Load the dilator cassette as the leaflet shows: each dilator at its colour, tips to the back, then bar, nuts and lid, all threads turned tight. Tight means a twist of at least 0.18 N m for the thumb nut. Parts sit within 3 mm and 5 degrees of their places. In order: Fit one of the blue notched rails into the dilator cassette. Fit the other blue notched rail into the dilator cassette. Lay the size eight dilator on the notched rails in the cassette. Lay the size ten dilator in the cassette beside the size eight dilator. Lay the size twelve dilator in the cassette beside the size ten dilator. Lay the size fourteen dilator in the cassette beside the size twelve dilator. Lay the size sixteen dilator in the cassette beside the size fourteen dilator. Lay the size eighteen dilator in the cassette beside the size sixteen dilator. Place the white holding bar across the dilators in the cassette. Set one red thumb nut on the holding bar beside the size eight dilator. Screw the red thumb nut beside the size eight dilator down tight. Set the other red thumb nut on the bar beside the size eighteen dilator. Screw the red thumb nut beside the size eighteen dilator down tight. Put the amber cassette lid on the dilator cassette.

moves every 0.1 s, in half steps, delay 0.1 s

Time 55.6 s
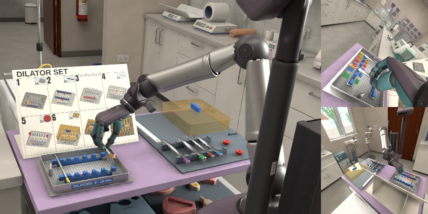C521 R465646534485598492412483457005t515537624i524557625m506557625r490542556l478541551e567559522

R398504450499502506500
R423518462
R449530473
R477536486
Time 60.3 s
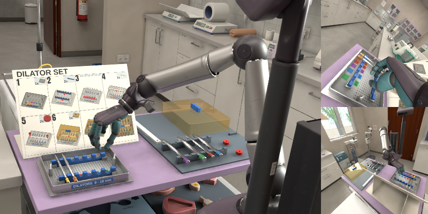C521 R471646537485598492412483455014t515533625i524561626m506561625r490540564l478540558e572558520

R628498557504498495500
R628498557r500500501l501499501
R626500558503500493500
R629500559501500494500
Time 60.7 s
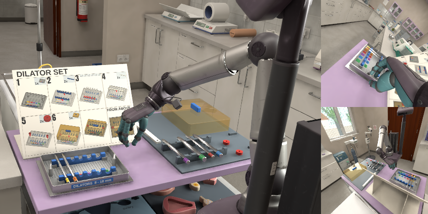C521 R493646547487599493412485455014t515533625i524561626m506561625r490540566l479539559e580555515

R628500560501498494500
R628500557501498494500
R628498557501498494500
R628498557504498495500
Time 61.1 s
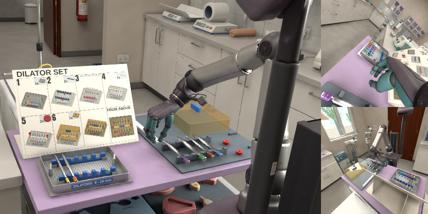C521 R514646558489599494412488454014t515533625i524561626m506561625r490540566l479539560e585554513

R626500558504498495500
R621504554
R614506550501500494500
R598512544
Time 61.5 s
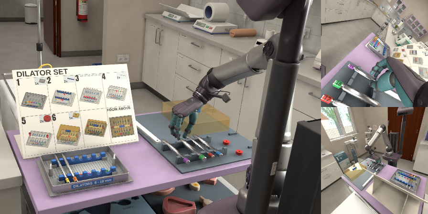C521 R536647568491600496412491453014t515533625i524561626m506561625r490540566l479539560e589555515

R580516534
R553522523501498497500
R531522511
R512516504
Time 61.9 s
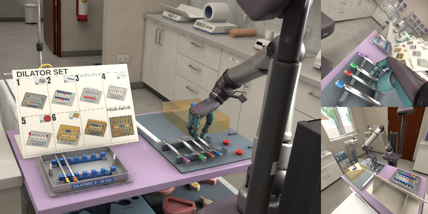C521 R548649573493600496412492453014t515533625i524561626m506561625r490540566l479539560e591556518

hold
R502502499
hold
hold
hold
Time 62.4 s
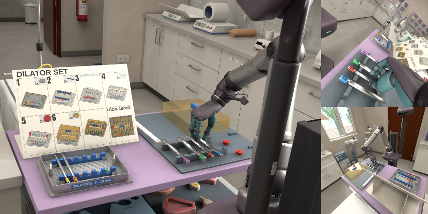C521 R550651574494600496412493452014t515533625i524561626m506561625r490540566l479539560e591556519

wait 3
R499510498t500498500i500501500m500502500
R498522497
R498532497
R499532498
R502528499
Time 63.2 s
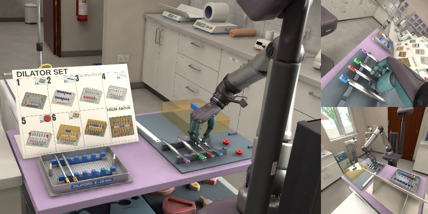C521 R549655574494600496412493452017t515531625i524562626m506563625r490540566l479539560e592557522

R502522499e494504509
Re493502504
hold
hold
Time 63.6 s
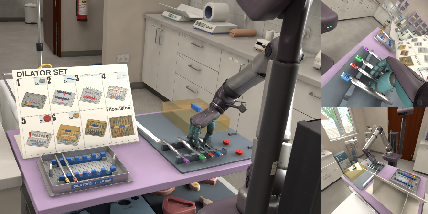C521 R549659574494600496412493452016t515531625i524562626m506562625r490540566l479539560e591558523

Rt500506500i500494500m500496501
hold
Rt500506500i499493500m500495500
Rt500501499i499498499m500494499
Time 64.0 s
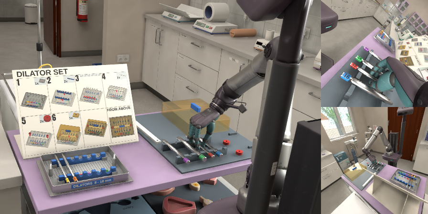C521 R549659574494600496412493452010t515534625i524559626m506559626r490540566l479539560e591558523

Rt500504499i499497499m500498499
R502500499t501511497i499494498m500496498r500500499l500500499
Rt502517494i499491497m500494496r500500497l500500497
Rt502520493i498490496m500492496l501500497
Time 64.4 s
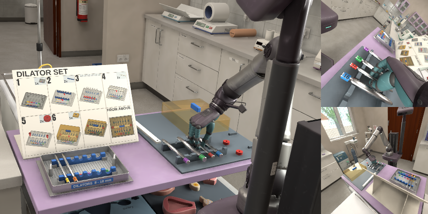C521 R549659574494600496412493452008t515535625i524557626m506557626r490540565l479539559e591558523

R502496499i498490496r500500497
R502480499m499492496r500500497l501501497
R498460497
R483438489501502502500r500500497
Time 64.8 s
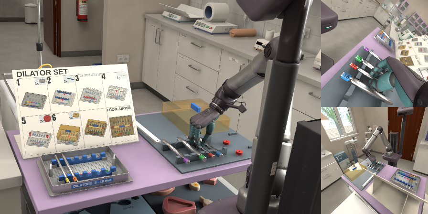C521 R549658574494600496412493452007t515535625i524557626m507557625r490540562l479539555e591557522

R462430479r500501497l500500498
R429442465499502503500
R402464452
R385484444498500504500r500501498l500501498
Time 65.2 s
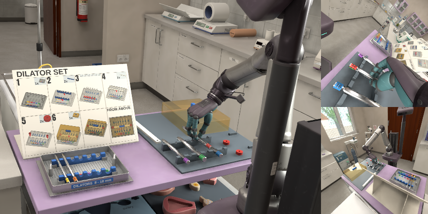C521 R541647570493600497412492453007t514535625i524557626m506557625r490541558l479540553e588555514

R380494440498500504500
R380496440497502507500
R378498441r499501499l500501499
R380498440497502507500
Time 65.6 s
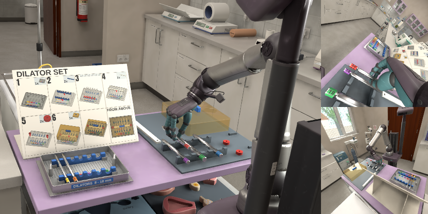C521 R520646560491599495412490454007t514535624i524557626m506557625r490542557l479541551e584554513

R380498440
R380498440497502507500
R378496441
R380498440499502506500
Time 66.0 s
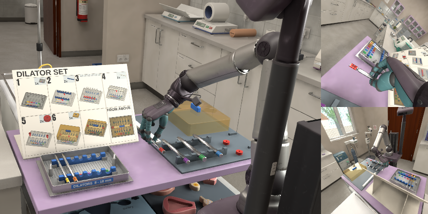C521 R499646550488599493412487455007t514535624i524557626m506557625r490542556l478542551e580555515

R380498440499502506500
R381498442497502507500
R381496442
R379496443499502506500
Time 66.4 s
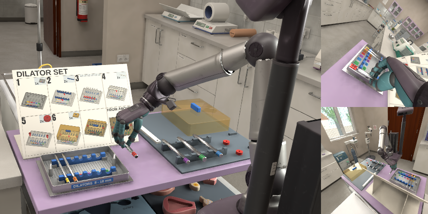C521 R478646540486599492412484456007t514535624i524557626m506557625r490542556l478542551e572558520

R381498442499502506500
R385500444499502506500
R395504449499502506500
R420518461499502506500
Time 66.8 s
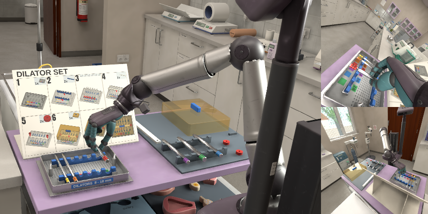C521 R457647530484598491412482457007t514535624i524557626m506557625r490542556l478542551e561562523

R448530475
R476536489
R492530495
R502520499
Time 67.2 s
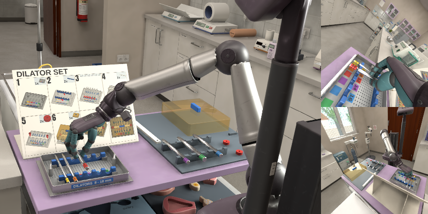C521 R448651526482598491412480458007t514535624i524557626m506557625r490542556l478542551e556565526

hold
hold
Rt504519493r500501499
hold
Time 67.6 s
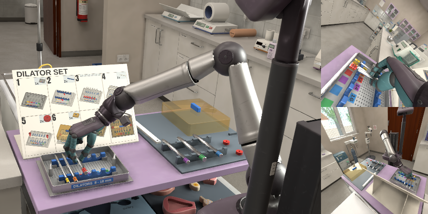C521 R448654526482598491412480458007t514535624i524557626m506557625r490542556l478542551e555566527

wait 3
R504496499
hold
hold
R502504499e494500499
R502512499498502501500e491504501
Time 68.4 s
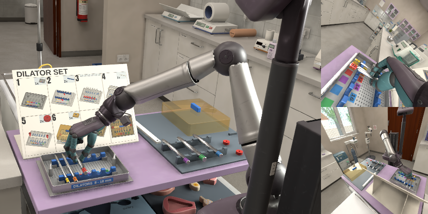C521 R448654526482598491412480458007t515535624i524557626m506557625r490543556l478542551e555566527

R502516499e489506505
R502516499e491508508
R502516499500500500500
R502518499
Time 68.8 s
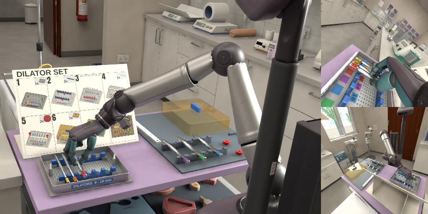C521 R448657526482598490412479458007t515535624i524557626m506557625r490543556l478542551e554567528

R503516501
R503514501
hold
R503502498
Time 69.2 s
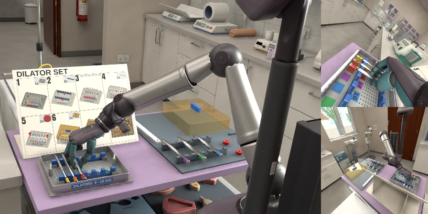C521 R448660526482598490412479458007t515536624i524557626m506557625r490543556l478542551e553568530

hold
hold
hold
Rt502514495i498492497m500494497
Rt501505499i499497499m500498499
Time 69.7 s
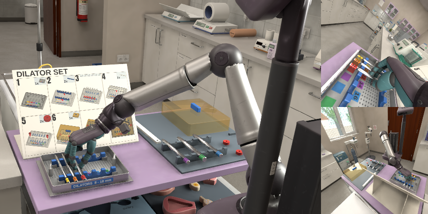C521 R448660526482598490412479458007t515536624i524557626m506557625r490543556l478542551e553568530

R504498499t500499500i500501500m500501500
Rt500497500i500503500m500503500
Rt500496500i500504500m500504500
hold
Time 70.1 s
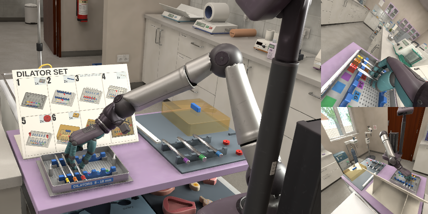C521 R448660526482598490412479458011t515533625i524559626m507559625r490543556l478542551e553568530

Rt500499500
Rm500503501
R502496499
R502482499
